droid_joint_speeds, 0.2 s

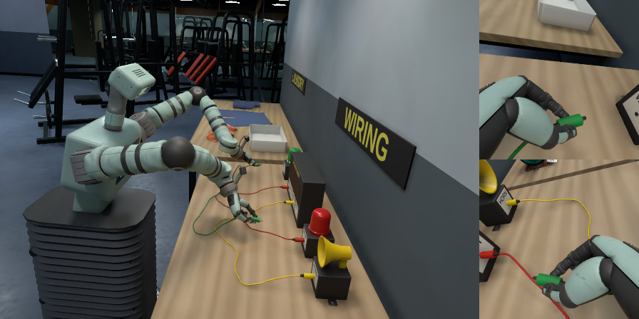R joints 118 44 -110 103 -148 103 6, 617 -151 70, 82 6 -57, -20 -90 -38, 2, tips 13 30 104, 14 51 105, 5 38 53. L joints 125 69 -132 109 -151 78 6, 622 359 66, 82 -3 -58, 19 -93 32, 3, tips 13 -28 104, 15 -49 106, 6 -38 53. Torso joints 154. Base. Camera 580 -1120 652, -2 93 -36, 100 4 6

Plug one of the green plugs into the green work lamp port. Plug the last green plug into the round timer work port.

[-0.14, -0.33, 0.11, -0.47, -0.04, -0.71, -0.02, 1.00, 0.000, 0.000, 0.000, 0.000, 0.000, 0.000, 0.000, 0.000, 0.000, -0.38, 0.23, 0.20, -0.47, -0.12, -1.09, -0.14, 1.00, 0.000, 0.000, 0.000, 0.000, 0.000, 0.000, 0.000, 0.000, 0.000, 0.007, 0.000, 0.000, 0.00]
